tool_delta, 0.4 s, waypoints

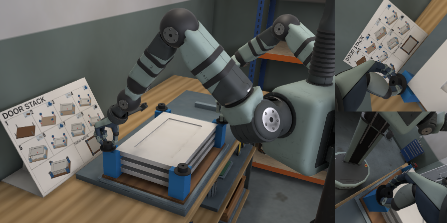R 237 557 1216, 0 100 1, -20 1 -98, 25, tips 11 20 104, 20 57 105, 6 59 105, -8 34 49. L -178 556 988, 1 100 0, 88 -1 -48, 24, tips 14 -20 104, 20 -56 104, 5 -58 105, -8 -34 49. Base. Camera 716, 1 41 91, 100 -3 0

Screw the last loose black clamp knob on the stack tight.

R500499500500499597484t503517496i499493498m499492497r500501499 L499498498500500594486t497487496i499503499m500505498r500499499 B500501500
